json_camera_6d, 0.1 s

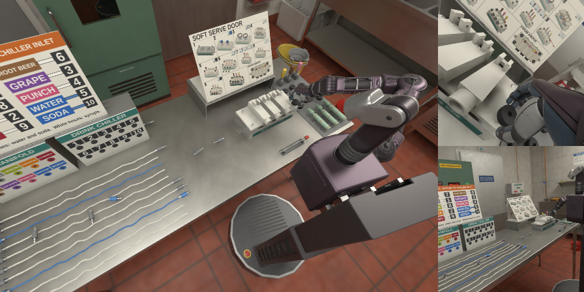R 382 -222 1054, -4 51 86, -53 -74 42, 40, tips 12 13 105, 20 66 105, 6 65 106, -9 34 55, -18 33 50. Base. Camera 1703, 4 -52 -86
{"arm": {"position": [0.382, -0.222, 1.054], "rotation": [-0.850, 0.435, -0.297, -0.526, -0.741, 0.417], "gripper": 0.040, "thumb": [0.012, 0.013, 0.105], "index": [0.020, 0.066, 0.105], "middle": [0.006, 0.065, 0.106], "ring": [-0.009, 0.034, 0.055], "little": [-0.018, 0.033, 0.050]}, "base": [0.000, 0.000, 0.000]}

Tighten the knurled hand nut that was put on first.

{"arm": {"position": [0.377, -0.228, 1.058], "rotation": [-0.853, 0.429, -0.298, -0.521, -0.742, 0.422], "gripper": 0.040, "thumb": [0.012, 0.013, 0.105], "index": [0.020, 0.066, 0.105], "middle": [0.006, 0.065, 0.106], "ring": [-0.009, 0.034, 0.055], "little": [-0.018, 0.033, 0.050]}, "base": [0.000, 0.000, 0.000]}
